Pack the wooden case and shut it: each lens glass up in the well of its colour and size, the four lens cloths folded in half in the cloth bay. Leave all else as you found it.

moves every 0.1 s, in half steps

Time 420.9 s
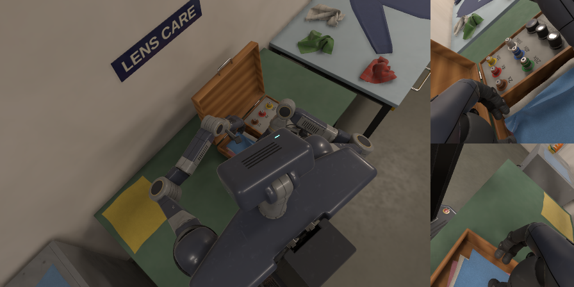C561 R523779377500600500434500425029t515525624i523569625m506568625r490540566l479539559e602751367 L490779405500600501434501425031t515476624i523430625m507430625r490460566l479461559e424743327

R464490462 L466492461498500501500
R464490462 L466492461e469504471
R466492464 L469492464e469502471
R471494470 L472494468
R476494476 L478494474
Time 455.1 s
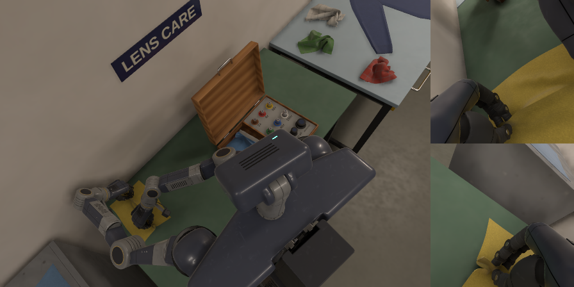C561 R391806316498600499427498431000t515538623i523551625m506552624r490542557l479540552e482744357 L363806347500600500432500427000t516459623i523445625m506445624r490457556l478458551e398745279

Rr500501499l500501499
Rl500501499
Rr499501499
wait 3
L503496500
R504496502 L503494500
R506492500 L504490499
R506490500 L504488499
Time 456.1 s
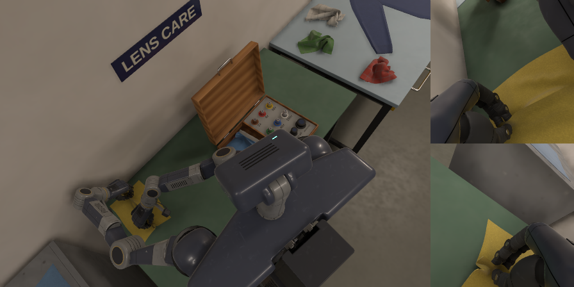C561 R391805316499600499427499431000t515539623i523551625m506552624r489543556l478542551e483744357 L363805347500600500432500427000t515459623i523445625m506445624r490457556l478458551e397745279

R504486499 L504484499
R503480497 L502482499e495488497
R503478500 L502480499
R503478500 L504478499
R504478499 L504478499
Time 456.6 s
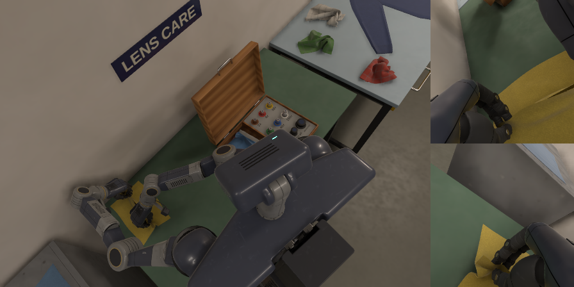C561 R391801316499600499427498431000t515539623i523551625m506552624r489543556l478542551e483743359 L363801347500600500432500427000t515459623i523445625m506445624r490457556l478458551e396744277

R506478500e492486507 L503478500
R506478500499500498500 L503478500
R503478500 L504478499
R503478500 L504480499
R504480499 L503480500
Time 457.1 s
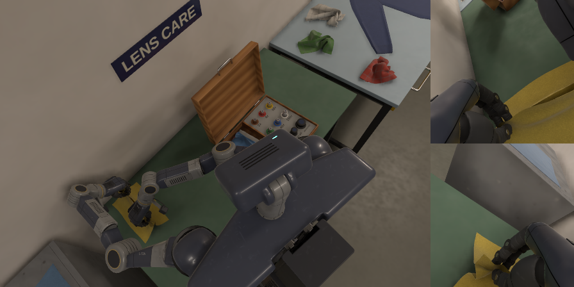C561 R391795316499600499427499431000t515539623i523551625m506552624r489543556l478542551e482740361 L363795347500600500432500427000t515459623i523445625m506445624r490457556l478458551e396742276

R504486499 L503484500
R504492499 L503490497
R503494500 L503494497
hold
hold
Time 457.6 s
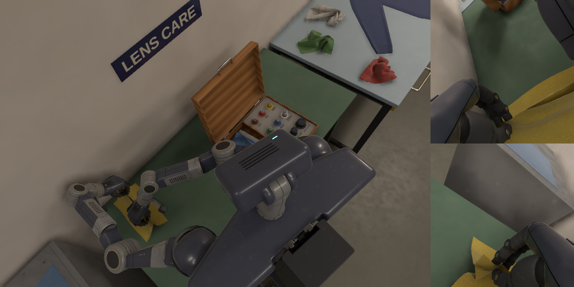C561 R391793316499600499427499431000t515539623i523551625m506552624r489543556l478542551e482740361 L363793347500600500432500427000t515459623i523445625m506445624r490457556l478458551e395741275

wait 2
R504496499 L504496499
R506492498 L504494499
R507488499 L504490499
R507486499502498499500 L507484499
R508482501 L507480499500500503500
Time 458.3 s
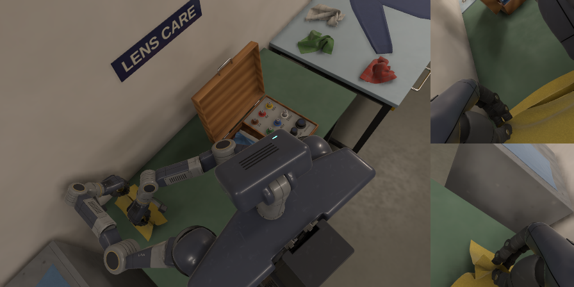C561 R392792316500600499428499431000t515539623i523551625m506552624r489543556l478542551e482739362 L364791347500600500432500427000t515459623i523445625m506445624r490457556l478458551e395741275

R510476499 L507478499
R511472501 L509474498
R514470501501498502500 L511470498
R518470500 L517470498
R526472499502498499500 L523472499
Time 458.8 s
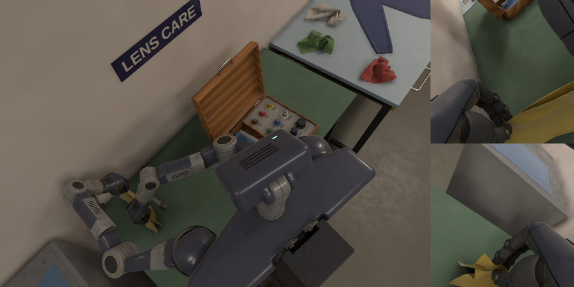C561 R394785316499600500429499430000t515539623i523551625m506552624r489543556l478542551e483738366 L366785347499600500432499427000t515459623i523445625m506445624r490457556l478458551e395740272

R534476502502496499500 L530476501e498496486
R541480504500496500500 L538480501
R551484506499496498500e524506537 L545484500
R556486507499494498500e526504539 L551488501499498498500
R558488508 L554488504
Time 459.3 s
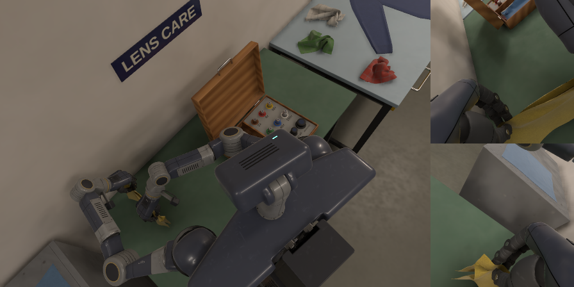C561 R407779318500600500432500427000t515539623i523551625m506552624r489543556l478542551e489739375 L377779347499600499433499426000t515459623i523445625m506445624r490457556l478458551e396742267

R558490508500496500500 L552490505
R558490508500496500500 L553492507
R557492511502496499500 L555492508
R556494512 L555494511
R556496512 L555496511
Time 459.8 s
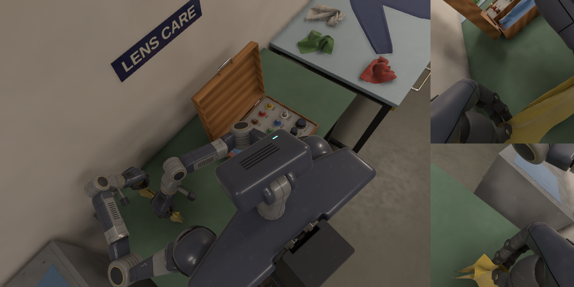C561 R421777320500600501433500425000t515539623i523551625m506552624r489543556l478542551e498743384 L390778349499600499433499426000t515459623i523445625m506445624r490457556l478458551e398746264

R556498515 L556498512e506510498
R556498515 L556498515e504508499
R557498517e541510526 L556498515
R557500517e542510524 L556500515
R556500515e542512521 L556500515
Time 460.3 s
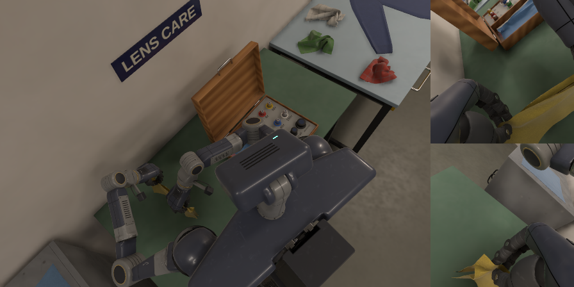C561 R436777325500600501433500425000t515539623i523551625m506552624r489543556l478542551e510747391 L405778353499600499433499426000t515459623i523445625m506445624r490457556l478458551e400749265

R556500515 L557498514
R556498515 L556498515
R556498515 L556500515
R557500517 L556500515
R557500517 L556500515
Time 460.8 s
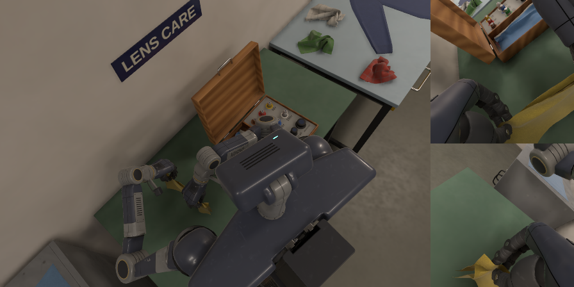C561 R451777329500600500433500425000t515539623i523551625m506552624r489543556l478542551e523752395 L419778357500600499433499426000t515459623i523445625m506445624r490457556l478458551e401752268

R556498515 L557500514e500502516
R556498515 L556498512
R556500515e556506510 L554498514
R556500515 L556500515
R555500518 L554500517
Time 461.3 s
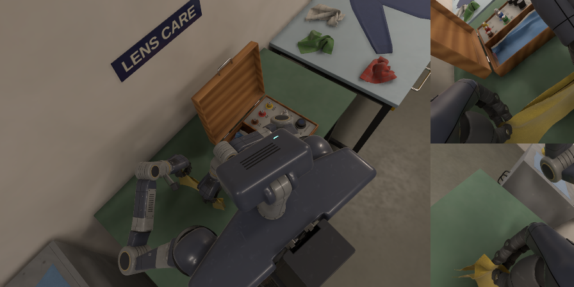C561 R467777334500600501433500425000t515539623i523551625m506552624r489543556l478542551e538755397 L436778362500600499433499426000t515459623i523445625m506445624r490457556l478458551e402753274

R554500519 L554500519
R552500521 L552500521
R552500524 L552500521
R551500525 L551500522
R551500525 L551500525501498502500e503494540
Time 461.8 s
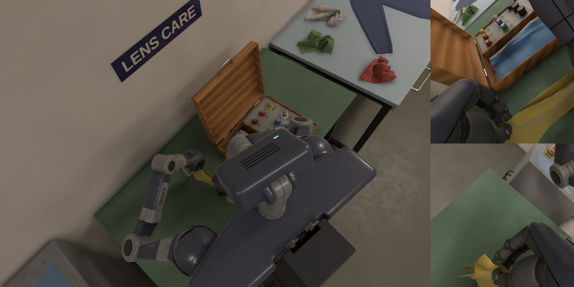C561 R480777340500600501434500425000t515539623i523551625m506552624r489543556l478542551e556757395 L448778367500600499433499426000t515459623i523445625m506445624r490457556l478458551e403754283

R549500526 L549502526e504492541
R548502527 L548500527e507494542
R546502526 L546500526e510496542
R544500526 L544500526e511496540
R539500524 L539502524e512496538
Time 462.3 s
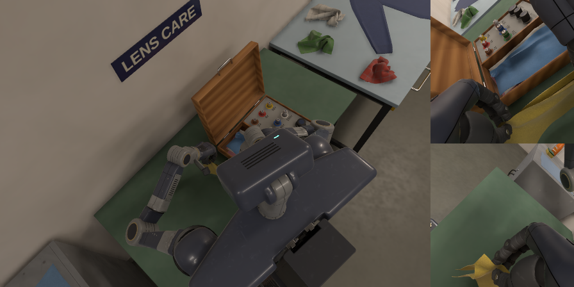C561 R493778348500600501434500425000t515539623i523551625m506552624r489543556l478542551e575756389 L462779376499600499433499425000t515459623i523445625m506445624r490457556l478458551e405752294

R534502521 L535502520
R530502516 L530500516
R526500515 L526498515
R522500513 L520500511
R516500510 L515500508
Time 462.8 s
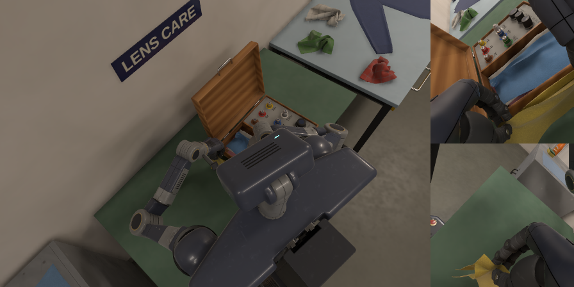C561 R501778353500600501434500425000t515539623i523551625m506552624r489543556l478542551e586755383 L469779380499600500433499425000t515459623i523445625m506445624r490457556l478458551e408751302

R512500505 L511500506
R507500502 L508498503
R503498500 L504498499
hold
hold
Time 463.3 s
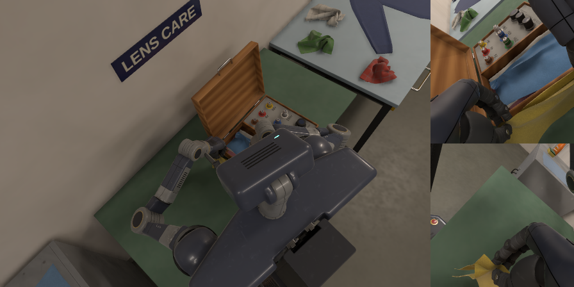C561 R502778354500600500434500425000t515539623i523551625m506552624r489543556l478542551e588754382 L471779381499600500433499425000t515459623i523445625m506445624r490457556l478458551e409751304

R500500497
hold
hold
R499500496 L499500496
R496500495 L496500495
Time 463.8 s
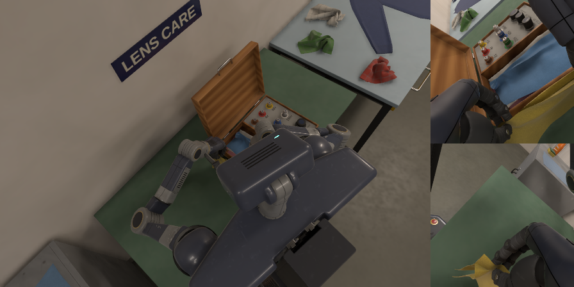C561 R502778353500600501434501425000t515539623i523551625m506552624r489543556l478542551e588755382 L471779381499600500433499425000t515459623i523445625m506445624r490457556l478458551e409751303

hold
hold
hold
hold
hold
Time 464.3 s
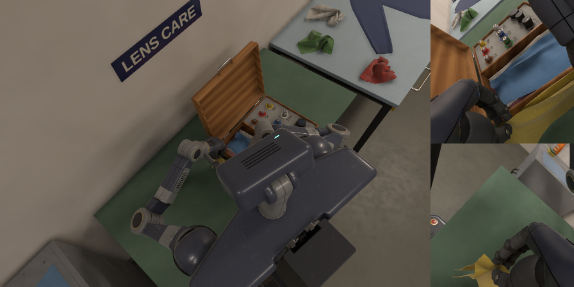C561 R502778353500600501434501425000t515539623i523551625m506552624r489543556l478542551e587755382 L470779381499600500433499425000t515459623i523445625m506445624r490457556l478458551e409751303

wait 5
R503500500 L503500500
R505502503 L505502503
R508506506 L508502506
R509508508 L511504509
R513510512498500501500 L512506514500500497500
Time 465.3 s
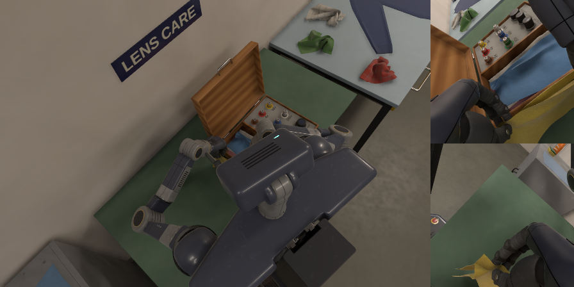C561 R503779355500600501433501425000t515539623i523551625m506552624r489543556l478542551e589755380 L472780383499600500433499425000t515459623i523445625m506445624r490457556l478458551e410751305

R516510515 L514506517
R519510518e522490486 L517506520
R520508520 L521506521
R521506521 L521504521
R521506521 L521504521e511490525
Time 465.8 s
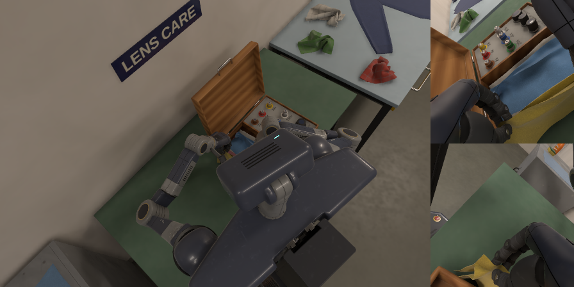C561 R508782360499600500434499425000t515539623i523551625m506552624r489543556l478542551e596753375 L477782388500600499433500425000t515459623i523445625m506445624r490457556l478458551e413751311

R520506523 L518504521
R521504521 L521504521
R521504521 L521502521
R521504521 L521502521
R520504520 L520504520
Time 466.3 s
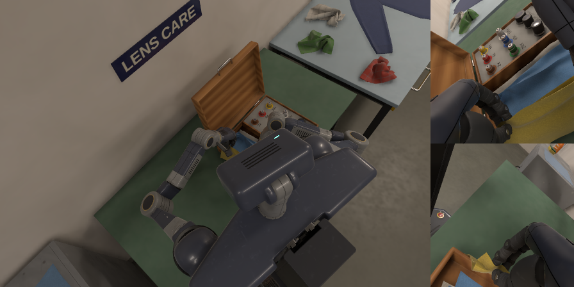C561 R514784367499600500434499425000t515539623i523551625m506552624r489543556l478542551e600751370 L483783395500600499433500425000t515459623i523445625m506445624r490457556l478458551e418748317

R520506520 L520506520
R518508521 L520508520
R518510521 L519510518
R519512518 L517512520
R519514518 L517514520
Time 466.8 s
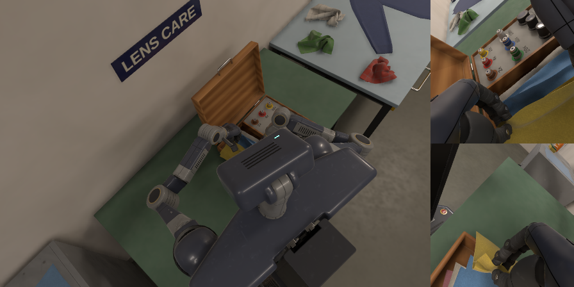C561 R519786374499600500434499425000t515539623i523551625m506552624r489543556l478542551e603750367 L488786401500600499433500425000t515459623i523445625m506445624r490457556l478458551e423748323

R517516517 L517514517
R517516517 L517514517
R517516517 L517516517e517494514
R517518517 L517518517
R514518517 L516518515
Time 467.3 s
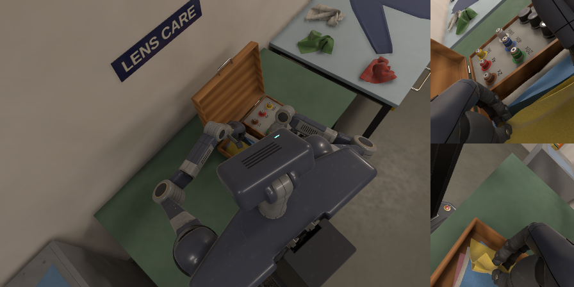C561 R524791379500600500434499425000t515539623i523551625m506552624r489543556l478542551e604750364 L493791407500600499433500425000t515459623i523445625m506445624r490457556l478458551e428747327

R514516517 L516516515
R515514514 L516514515
R513512512 L515512514
R513510512 L512508511
R512508511 L511506509
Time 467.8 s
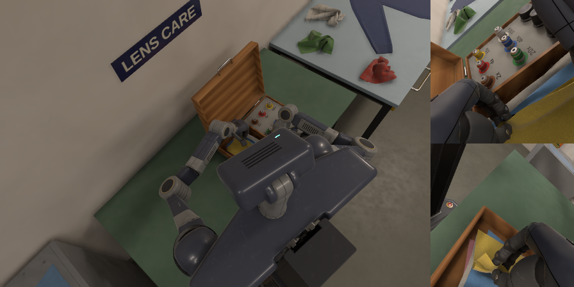C561 R528795384499600500434499425000t515539623i523551625m506552624r489543556l478542551e605750362 L497795411500600499433500425000t515459623i523445625m506445624r490457556l478458551e434747330

R511506509 L511506509
R509504508 L509504508
R508502506 L508502506
R504502505 L504500505
R503502503 L503500503
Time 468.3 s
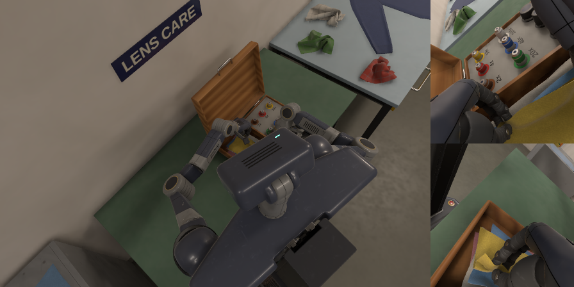C561 R531797386500600500434499425000t515539623i523551625m506552624r489543556l478542551e605750362 L499797414500600499433500425000t515459623i523445625m506445624r490457556l478458551e437746332

L503500500
R502500499
hold
R500498497
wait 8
Rt500502499i500500499m500501500r500500502l500499501 Lt500501500i500499500m500498500r500501502l500501501
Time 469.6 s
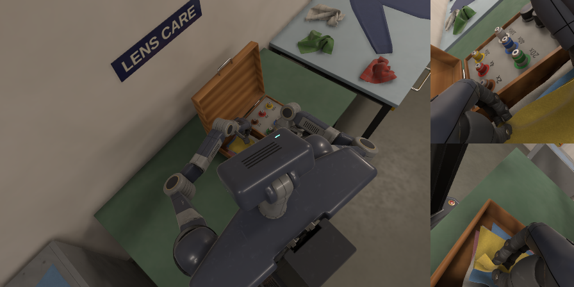C561 R531797387500600500434500425000t515539623i523551625m506552624r489543556l478542551e605750362 L500797414500600500433500425000t515459623i523445625m506445624r490457556l478458551e437746332

Rt500494501i500509501m500510501r501497503l501499504 Lt500509501i501492501m500491501r500503503l501503503
Rt500487501i500514501m500516501r500498506l501498507 Lt500516502i501487501m500487502r500501506l501502507
Rt500486501i500514500m500515501r500499504l501499504 Lm500489501r500501507l501501505
Ri500510500r500500503 Li500493500m500494500l500500503
Rr500500502l500500502 Lr500501503l500500502
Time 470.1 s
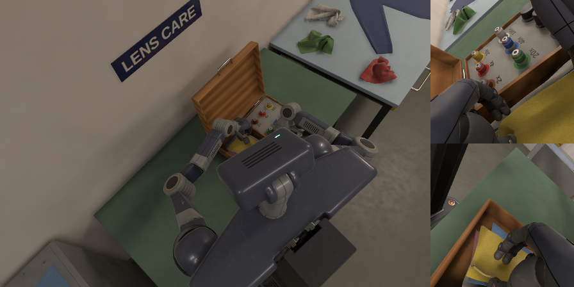C561 R531797387500600500434500425026t515526624i524566625m506568625r490541562l479540557e605750362 L500797414500600500433500425027t515474625i524432625m506432625r490459564l479461557e437746332

Rr500500502 Lm500499500r500500502
Rr500500502 Ll500500502
Rr500500502 Lr500500501
Rr500500502l501500501
Ll501500500
Rl500499501
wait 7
R499500496 L499500496
R498502494e501494507
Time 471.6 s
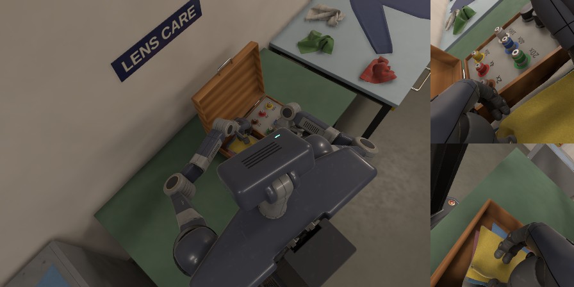C561 R531797387500600500434500425029t515524624i524569626m506569625r490540566l478539560e605750362 L500797414500600500433500425029t515475625i524431625m506431625r490460566l479461559e437747332

R498502494e500496506 L496502495
R498502494 L495504494501498502500
R496504495 L496506493
R496506495502498499500 L498506494
R499508496 L499506496
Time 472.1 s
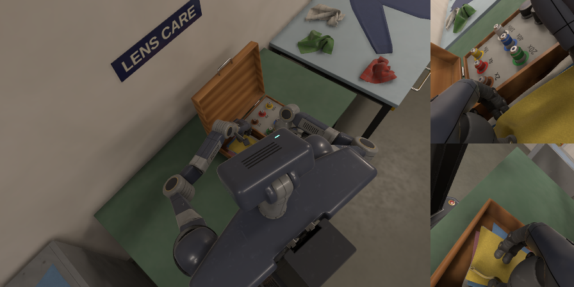C561 R530799386500600500434500425029t515524624i524569626m506569625r490540566l478539560e605750363 L499799413500600500434500425029t515475625i524431625m506431625r490460566l479461559e436748331

R499508496500500500500 L499508496
R500506497 L499508496
R500504497 L499506498
R500504497 L499502498
L500500497
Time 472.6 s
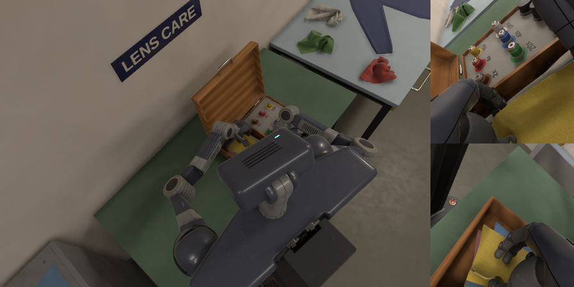C561 R530801386500600500434500425029t515524624i524569626m506569625r490540566l478539560e605751362 L499801413500600500434500425029t515475625i524431625m506431625r490460566l479461559e437748331

R499500498
hold
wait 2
R500500497 L500500497
R500502497 L500502497
R500502497 L499504496
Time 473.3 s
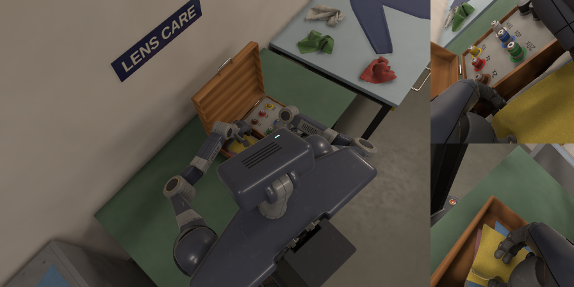C561 R530801386500600500434500425029t515524624i524569626m506569625r490540566l478539560e605751362 L499801413500600500434500425029t515475625i524431625m506431625r490460566l479461559e437749331

R500502497 L499504496
R500504497 L500502497502502499500
L500502497
R500502497500502500500
L500500497
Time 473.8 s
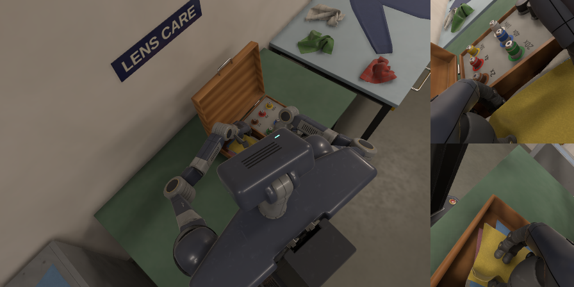C561 R530802386500600500434500425029t515524624i524569626m506569625r490540566l478539560e605751362 L499802413500600500433500425029t515475625i524431625m506431625r490460566l479461559e437749330

hold
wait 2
R500500497 L499500496
hold
R500502497 L500500497500498500500
R499502498501498502500 L499502498
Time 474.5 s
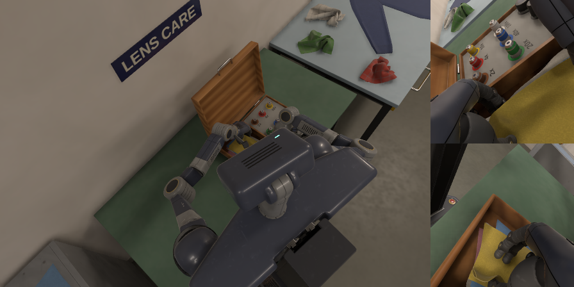C561 R530802385500600500433500425029t515524624i524569626m506569625r490540566l478539560e605751361 L499802413500600500434500425029t515475625i524431625m506431625r490460566l479461559e437750330

R499502498
L500500497
L500500497498500501500
hold
Lt499501499
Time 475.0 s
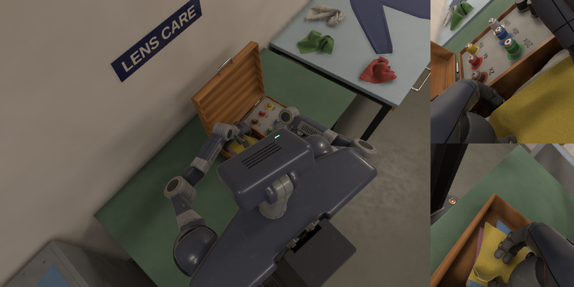C561 R530803386499600500434500425029t515524624i524569626m506569625r490540566l478539560e604752361 L499803413500600500434499425029t515475625i524431625m506431625r490460566l479461559e437749330

Rm501500500
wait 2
Ri500501499
Lt500500501
L500500497
Ri500501500m499499500
Rt500504499i500499500m499497499r500500499l501500499
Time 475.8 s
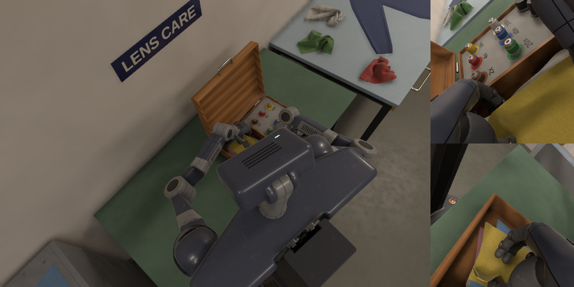C561 R530803386499600500434500425030t515524624i524569625m507569625r490540566l478539560e604752361 L499803413500600500434499425029t515475625i524431625m506431625r490460566l479461559e437750330

Rt500509499i500497500m499496499r500500497l501500497
Ri500496500m500496499 L499500498
Rt501506499m500497499r500500497l501500497
Rt500502500i500498500m500498500r500500497l501501497 Lt501500500
Rt500499500
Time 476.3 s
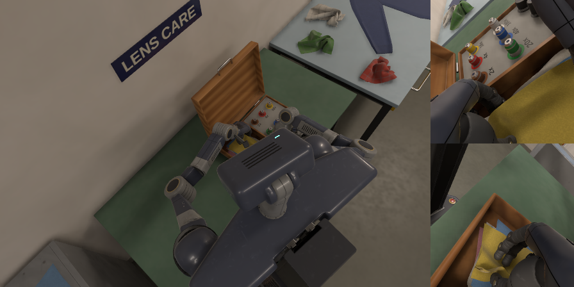C561 R530803386499600500434500425017t516533623i524566625m506564624r490540562l479539556e604752361 L499803413500600499434499425029t515475625i524431625m506431625r490460566l479461559e437749330

Rt500498501m500500501r500500498l500500498 Lt500503499i500498500m500498500
R498500494t500495501i500503501m500503501l501500500 L498500494t500513499i500490500m500489500
R495500491t500488501i500509501m500510501r500500502l500500502 L495500491t500515499i500489500m500489500
R494500490t500484501i500513501m500515501r500500504l500500504 L494500490t500514500
R492500491t500485500i500513500m500514500r500500504l500499503 L494500490t500509500e489498496
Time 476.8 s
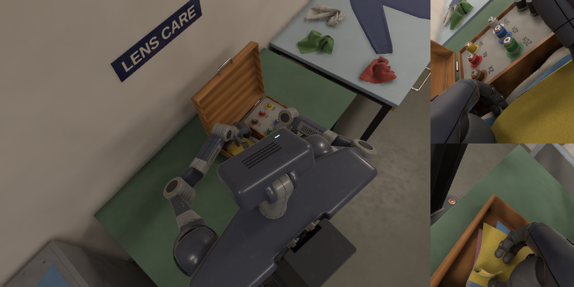C561 R529803385499600500434500425029t515525624i523570626m506569625r490540561l479539556e604752361 L498803412499600500434499425050t515487624i524421625m506421625r490460566l479461559e436750329

R493500492t500488500i500510500m500511500r500501503l500500502 L495500491
R496500493i500507500m500508500r500500502l500500502 L495498494
R498500494t500498500i500505499r500500502 L498498494t500501500
L498500494t500499500
R497500497t500502500m501501500 Lt500498501
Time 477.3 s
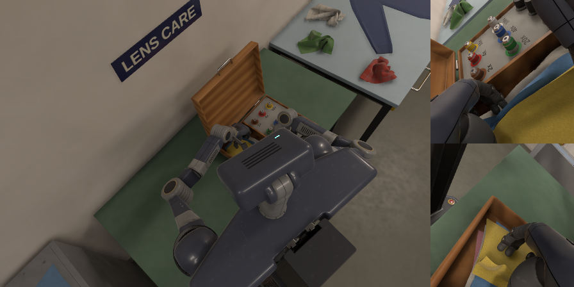C561 R528803384499600500434500425056t515512624i523583625m506583625r490540566l479539560e604753361 L497803411500600499434499425057t515492624i524420625m506420625r490460566l479461559e435750329

Ri501499500 Lt500497501
Ri500497501m501500500 Lt500497501
Rm500499500 Lt500497500
Ri500497500 Lt500496500
Rm499499501
Ri500498500m500499501 Lt500496500
hold
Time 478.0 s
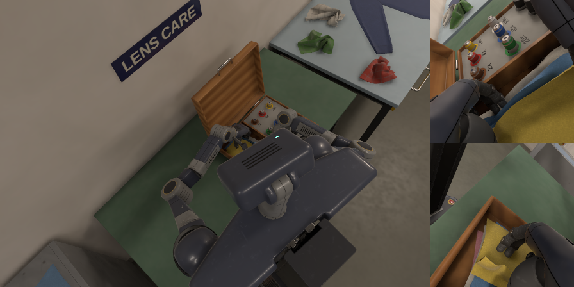C561 R528803383499600500434500425052t515513624i524580625m507581626r490540566l479539560e604753361 L497803411499600499434499425053t515488625i524420625m506420625r490460566l479461559e435750329

Rm500499500
Ri500499500m499498500 Lt500497500
R500500497 Lt500497500
hold
Rm500499500 Lt500497500
hold
hold
hold
Lt500497499
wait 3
Lt500499500
Rm501499499
R502498499i500500501 L500496497t500500501
R502494499 L500492497502500499500
R500488497500500497500m500501500 L499488498
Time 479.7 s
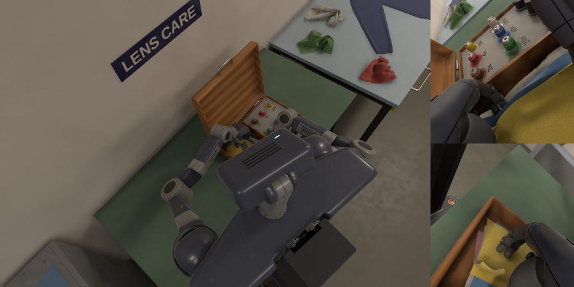C561 R528803383499600500434500425051t515513624i524580626m507579625r490540566l479539560e604752361 L497803411500600499434499425051t515485624i524420625m506420625r490460566l479461559e434750329

R497482497i500500499 L499482498t500501500
R497476497m499501501 L500472497
R499472498 L499466496502502499500
R496470501 L496460493t500501500
R490472504500502500500 L492454488
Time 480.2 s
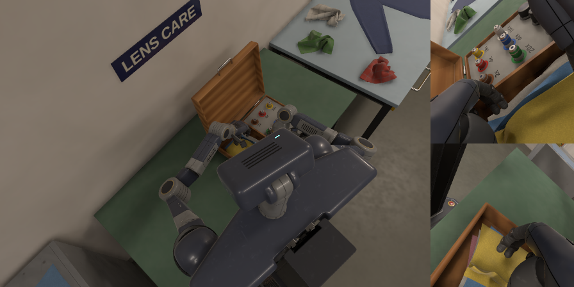C561 R528797384500600500434500425052t515513624i524580625m506581625r490540566l479539560e604751363 L496797411500600500434500425051t515486625i524420625m506420625r490460566l479461559e432748329

R488476508 L487450485
R487478509 L482450479
R487482509 L477452467e467486486
R489488509 L469458455e458492476
R491492508 L463466445e456502464
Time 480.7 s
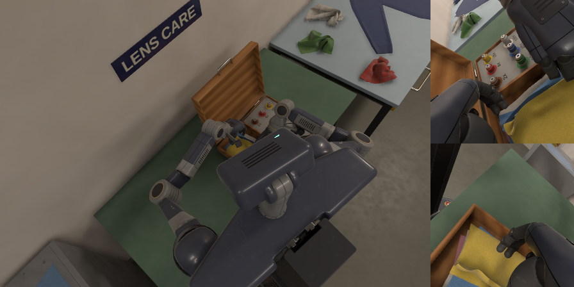C561 R524791387501600500433500425052t515513624i524580625m506580626r490540566l479539560e602749369 L491783404500600501434501425052t515487625i524420625m506420625r490460566l479461559e424745325

R492494507 L458470439e455506457
R494496505 L455472436
R494498505 L455474433
R492498507 L455476433
R494498508 L456478435497498500500
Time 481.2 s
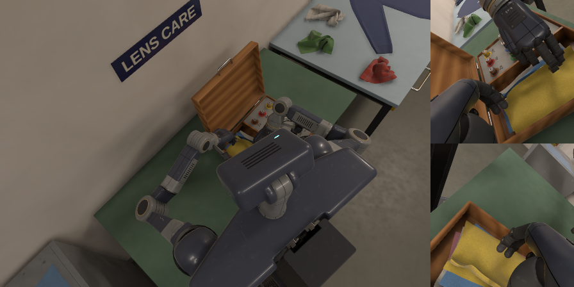C561 R523790389500600500433500425052t515513624i524580625m506580626r490540566l479539560e601749372 L478775387501600501434501425052t515487625i524420625m506420625r490460566l479461559e412748311

R494498505 L458480433497496500500e467506444
R495498504 L458482430497494500500e469506440
R497498503 L458484428500492500500e473508436
R497498503 L461486428500490500500
Re498492510 L461490428497488500500
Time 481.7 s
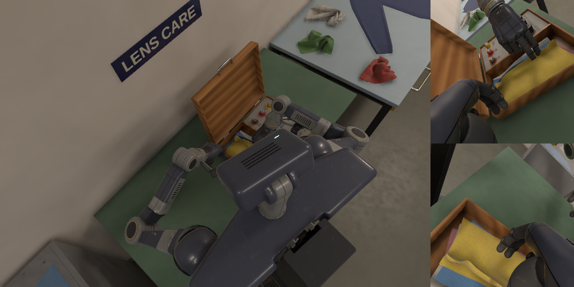C561 R521790391500600500433500425052t515513624i524580625m506580626r490540566l479539560e600749374 L467770368501600501439501421052t515487625i524420625m506420625r490460566l479461559e404751294

R497498500 L461492428497488500500
R497498500 L460492426498488501500
R497500503 L460492426498486501500
L464492431499488498500
R497498500 L468492438499490498500e507508428
